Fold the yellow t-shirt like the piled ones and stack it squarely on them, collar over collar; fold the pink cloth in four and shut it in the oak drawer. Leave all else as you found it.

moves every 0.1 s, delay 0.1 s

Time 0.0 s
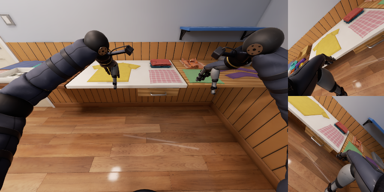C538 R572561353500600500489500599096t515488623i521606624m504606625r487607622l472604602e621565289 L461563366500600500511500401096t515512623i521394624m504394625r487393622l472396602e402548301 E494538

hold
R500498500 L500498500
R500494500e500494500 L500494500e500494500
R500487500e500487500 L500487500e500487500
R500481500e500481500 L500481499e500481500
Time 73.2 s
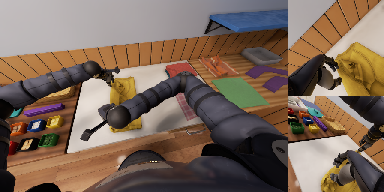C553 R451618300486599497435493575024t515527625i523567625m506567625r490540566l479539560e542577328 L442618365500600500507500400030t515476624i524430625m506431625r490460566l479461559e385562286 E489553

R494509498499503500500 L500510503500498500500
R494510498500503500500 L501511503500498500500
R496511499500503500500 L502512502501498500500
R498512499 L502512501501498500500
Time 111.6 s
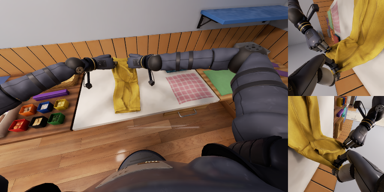C553 R483592388495547588400503494001t516542622i523558625m506558625r490543556l478542551e583548327 L445592386494548588400500493001t517458623i523442625m507443625r490457556l478459551e379561279 E489553

R497500515 L496500514 B485500500
R497500514 L497500514 B485500500
R498499513 L497500513 B486500500
R498499512 L498500512 B487500500
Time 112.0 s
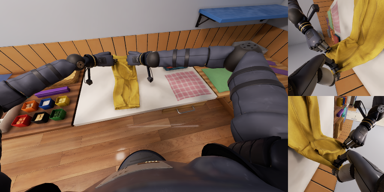C553 R481592394495548588400503493001t516542622i523558625m506558625r490543556l478542551e580547328 L444592392494548588400500493001t517458623i523442625m507443625r490457556l478459551e382562282 E489553

R498500512 L498500512 B488500500
R498500512 L497500512 B488500500
R498499511 L497500511 B489500500
R498499509 L498499509 B490500500
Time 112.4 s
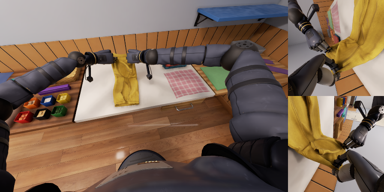C553 R480592399495547588400503494001t516542622i523558625m506558625r490543556l478542551e577547329 L443592397494548588400500493001t517458623i523442625m507443625r490457556l478459551e385564285 E489553

R498500508 L499500508 B491500500
R499500508 L498501508 B491500500
R499500508 L498500508 B492500500
R499500506 L499499506 B494500500
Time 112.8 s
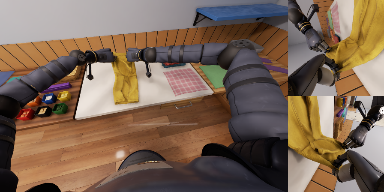C553 R480592403496547588400503494001t516542622i523558625m506558625r490543556l478542551e575546329 L442592401494548588400500493001t517458623i523442625m507443625r490457556l478459551e387565287 E489553

R499500505 L499499505 B495500500
R499500505 L498500505e502498502 B495500500
R499500504 L499501504 B496500500
R500499502
